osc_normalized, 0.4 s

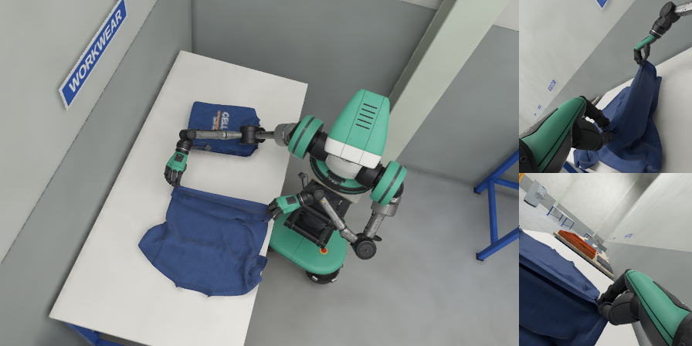R 519 -565 955, 51 16 -85, 80 26 53, 0, tips 14 40 124, 21 48 125, 6 50 127, -13 47 122, -28 49 109. L 392 -163 951, 40 -35 -85, -66 53 -53, 0, tips 15 -37 126, 21 -52 126, 9 -52 127, -12 -47 122, -28 -49 109. Base. Camera 1234 66 2623, -50 -19 -85, -52 84 12

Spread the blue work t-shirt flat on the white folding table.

[0.000, 0.000, 0.000, 0.000, 0.000, 0.000, 1.00, 0.000, 0.000, 0.000, 0.000, 0.000, 0.000, 0.000, 0.000, 0.000, 0.000, 0.000, 0.000, 0.000, 0.000, 0.000, 0.000, 0.000, 0.000, 0.000, 0.000, 0.000, 1.00, 0.000, 0.000, 0.000, 0.000, 0.000, 0.000, 0.000, 0.000, 0.000, 0.000, 0.000, 0.000, 0.000, 0.000, 0.000, -0.342, -0.106, -0.003]
